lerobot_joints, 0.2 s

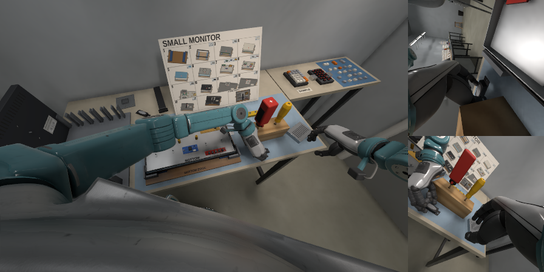R joints 32 76 -45 123 49 -39 29, 456 -292 125, 15 7 -99, 89 41 17, 34, tips 15 23 125, 21 72 125, 4 71 125. L joints 57 -2 -72 52 98 -58 -129, 450 -146 7, 33 -52 -79, 85 53 0, 19, tips 15 -23 124, 16 -71 125, 6 -43 74. Torso joints 330. Base. Head 16 58. Camera 126 18 563, 51 14 -85, 27 -96 0
{"right_j1.pos": 32.5, "right_j2.pos": 76.0, "right_j3.pos": -45.0, "right_j4.pos": 122.7, "right_j5.pos": 48.9, "right_j6.pos": -38.5, "right_j7.pos": 28.7, "right_grip.pos": 35, "right_thumb_x.pos": 15.4, "right_thumb_y.pos": 22.7, "right_thumb_z.pos": 124.6, "right_index_x.pos": 20.7, "right_index_y.pos": 71.5, "right_index_z.pos": 125.1, "right_middle_x.pos": 4.3, "right_middle_y.pos": 71.3, "right_middle_z.pos": 125.2, "left_j1.pos": 57.2, "left_j2.pos": -2.5, "left_j3.pos": -72.0, "left_j4.pos": 51.9, "left_j5.pos": 97.9, "left_j6.pos": -58.0, "left_j7.pos": -128.5, "left_grip.pos": 20, "left_thumb_x.pos": 15.1, "left_thumb_y.pos": -22.8, "left_thumb_z.pos": 124.1, "left_index_x.pos": 15.6, "left_index_y.pos": -71.1, "left_index_z.pos": 125.3, "left_middle_x.pos": 6.1, "left_middle_y.pos": -43.4, "left_middle_z.pos": 74.2, "t1.pos": 330.3, "forward.pos": 0.0, "left.pos": 0.0, "turn_left.pos": 0.0, "pan.pos": 15.6, "tilt.pos": 58.1}

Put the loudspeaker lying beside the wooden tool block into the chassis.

{"right_j1.pos": 32.5, "right_j2.pos": 76.0, "right_j3.pos": -45.0, "right_j4.pos": 122.7, "right_j5.pos": 48.9, "right_j6.pos": -38.5, "right_j7.pos": 28.7, "right_grip.pos": 36, "right_thumb_x.pos": 15.3, "right_thumb_y.pos": 21.8, "right_thumb_z.pos": 124.9, "right_index_x.pos": 20.7, "right_index_y.pos": 71.6, "right_index_z.pos": 125.1, "right_middle_x.pos": 4.0, "right_middle_y.pos": 71.5, "right_middle_z.pos": 125.0, "left_j1.pos": 57.2, "left_j2.pos": -2.5, "left_j3.pos": -71.8, "left_j4.pos": 51.7, "left_j5.pos": 98.0, "left_j6.pos": -58.2, "left_j7.pos": -128.8, "left_grip.pos": 15, "left_thumb_x.pos": 15.1, "left_thumb_y.pos": -26.4, "left_thumb_z.pos": 124.1, "left_index_x.pos": 15.5, "left_index_y.pos": -67.4, "left_index_z.pos": 125.3, "left_middle_x.pos": 6.0, "left_middle_y.pos": -43.5, "left_middle_z.pos": 74.5, "t1.pos": 330.3, "forward.pos": 0.0, "left.pos": 0.0, "turn_left.pos": 0.0, "pan.pos": 15.6, "tilt.pos": 58.0}
